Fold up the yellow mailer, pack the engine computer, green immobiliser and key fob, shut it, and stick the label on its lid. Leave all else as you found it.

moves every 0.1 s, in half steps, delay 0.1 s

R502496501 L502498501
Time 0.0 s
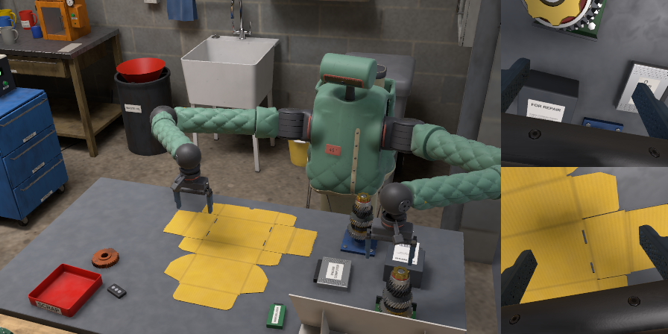C531 R437765624500600500405500530110e397729743 L589758541500600500405500530110e702718597

R502494501 L502496501
R504490502e500494487 L504490502e489498494
R504482502e502484488 L504482502e489490494
R503474504e502476488 L503474504e489482494
R501466503e500470487 L501468503e488476493
R502460501e500464487 L502460501e488468493
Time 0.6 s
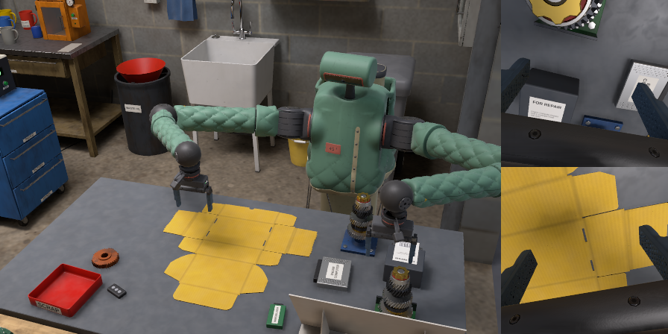C531 R437763624500600500405500530110e397726743 L589756541500600500405500530110e702716597

R502454501e501460485 L502456501e489464494
R504448502e501458485 L504450502e489462494
R504444502e501454485 L504446502e488458493
R504446502e501452485 L504446502e488458493
R502450501e501454485 L502450501e488458493
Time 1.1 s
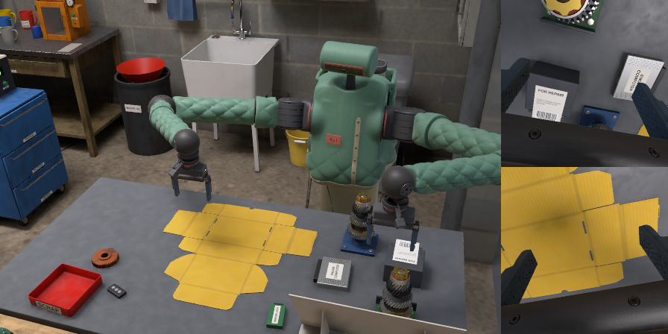C531 R437751624500600500405500530110e397716743 L589743541500600500405500530110e702705597

R502450501e501454485 L502452501e488458493
R502452501e500454487 L504454502e489458494
R504448502e500452487 L504450502e489458494
R504448502e500452487 L504450502e488458493
R504450502e501454485 L504452502e488460493
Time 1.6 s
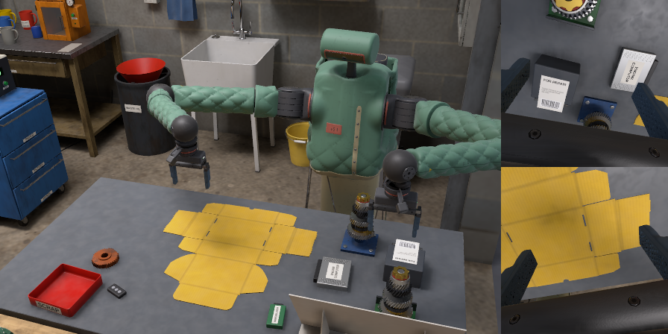C531 R437738624500600500405500530110e397703743 L589730541500600500405500530110e702692597

R504452502e501454485 L502452501e488460493
R504452502e501454485 L502450501e488460493
R502450501e501454485 L502450501e488458493
R502452501e501454485 L504454502e489458494
R504450502e501454485 L503452504e488458493
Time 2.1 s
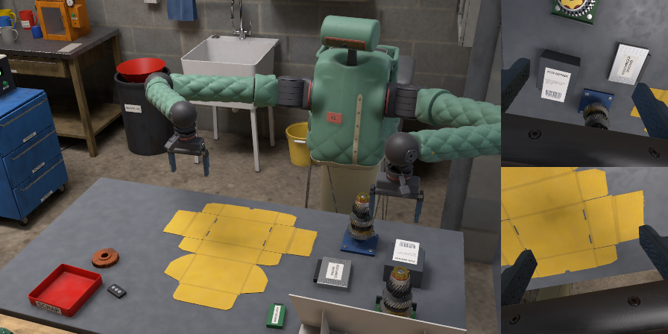C531 R437726624500600500405500530110e397691743 L589718541500600500405500530110e702680597

R504450502e501454485 L504452502e488460493
R504452502e501454485 L504454502e488460493
R504450502e501454485 L504452502e488460493
R504450502e501454485 L504450502e488460493
R504450502e501454485 L502450501e486460492
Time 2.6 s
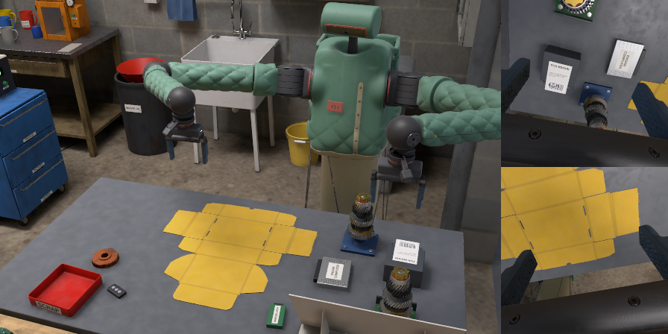C531 R437713624500600500405500530110e397679743 L589706541500600500405500530110e702668597

R502448501e501452485 L502450501e486458492
R504450502e501454485 L503452504e488458493
R504452502e501454485 L504452502e488458493
R504452502e501454485 L504452502e488458493
R504452502e501454485 L504452502e486460492
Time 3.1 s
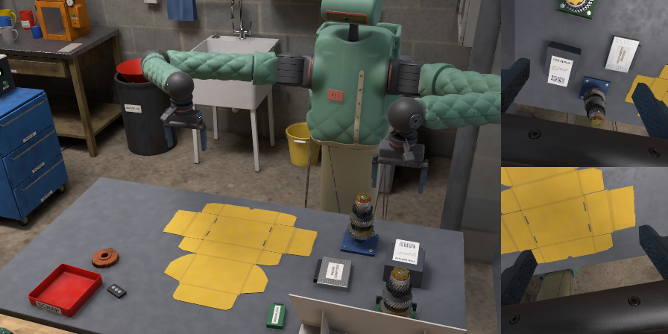C531 R437701624500600500405500530110e397667743 L589694541500600500405500530110e702655597

R504448502e501452485 L504450502e486458492
R504450502e501454485 L504452502e486460492
R504454502e501456485 L504456502e486462492
R504454502e502458483 L504456502e486462492
R504454502e502458483 L504454502e486462492
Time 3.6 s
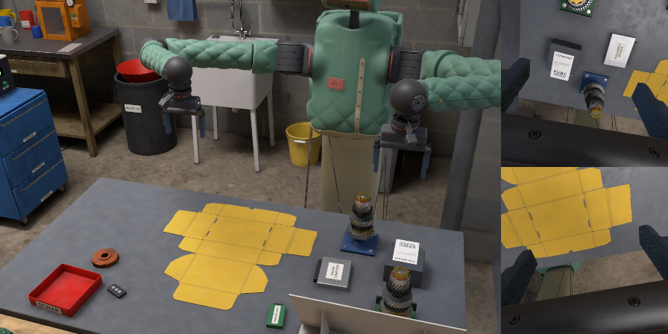C531 R437689624500600500405500530110e397655743 L589682541500600500405500530110e702644597

R504456502e502458483 L504456502e486464492
R504456502e502458483 L504458502e486464492
R504458502e501460485 L504460502e486464492
R503464504e501462485 L503466504e486468492
R503472504e501466485 L503474504e487474491
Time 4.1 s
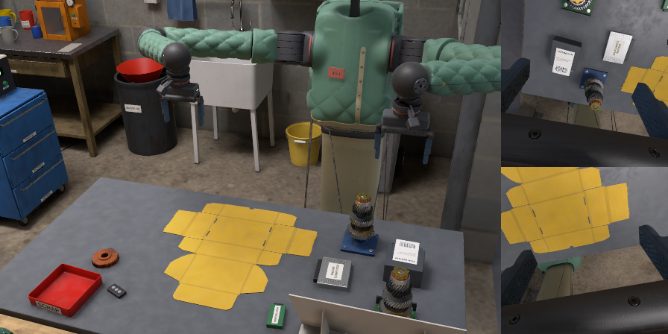C531 R437680624500600500405500530110e397644743 L589672541500600500405500530110e703633597

R504480502e501478482 L504480502e486484492
Re501490480
hold
R502492501 L502494501
hold
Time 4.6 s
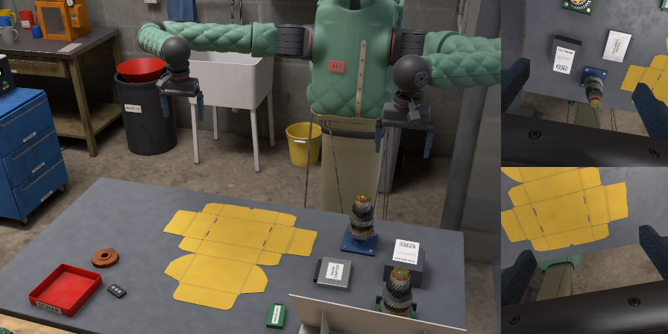C531 R437675624500600500405500530110e397639743 L589668541500600500405500530110e703628597

hold
hold
B499498500
B498493500
B496487500
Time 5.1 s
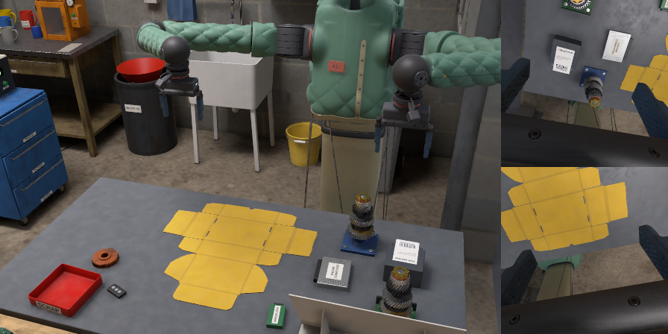C531 R436675624500600500405500530110e397639744 L589668542500600500405500530110e702628597

B494480500
B492473499
B490467499
B489461499
B487456499
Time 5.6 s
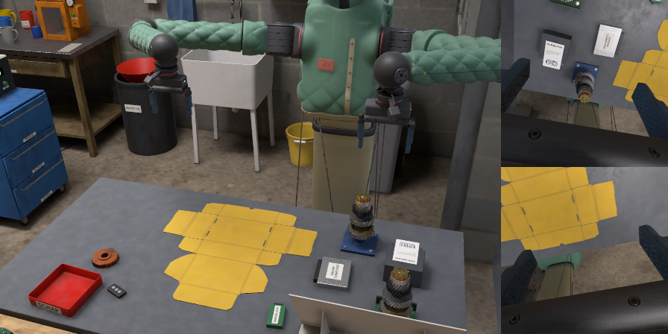C531 R425675632500600500405500530110e387639751 L577668549500600500405500530110e692628603

B486452499
B485449499
B484446498
B484445498
B484444499
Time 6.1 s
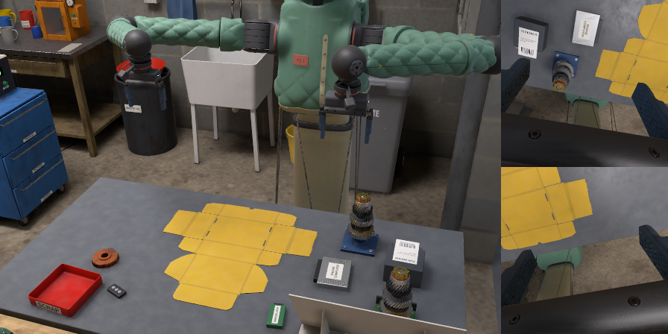C531 R404675647500600500405500530110e365639767 L556668563500600500405500530110e669628618

B483444499
B483445498
B485448498
B486450499
B487456499
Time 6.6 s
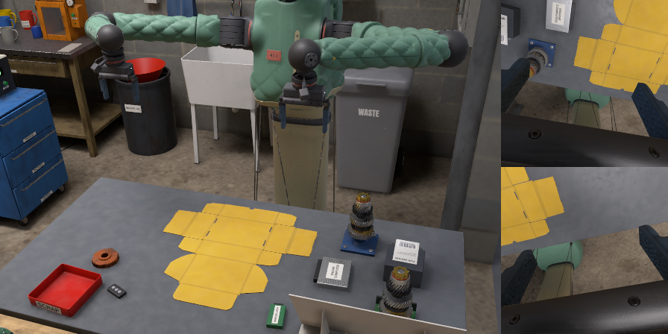C531 R375675666500600500405500531110e340639785 L527667582501600500405501531110e644628634

B488460499
B489465499
B491469499
B493476499
B495483500
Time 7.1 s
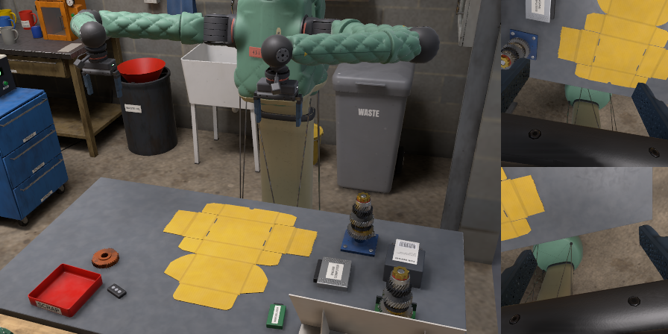C531 R359675678500600500405500531110e322639797 L510668593500600500405500531110e626628646

B497490500
R507496499
hold
hold
hold
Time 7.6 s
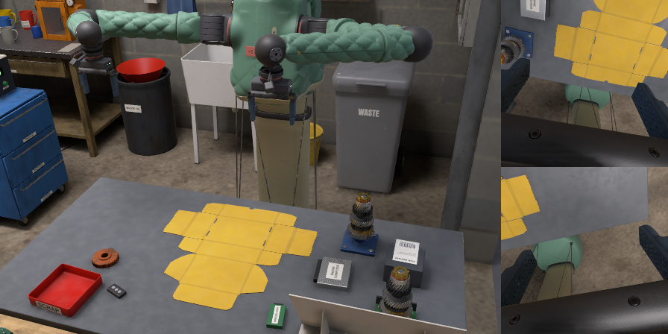C531 R356675680500600500405500531110e318639799 L507668595500600500405500531110e622628649

hold
hold
hold
hold
hold
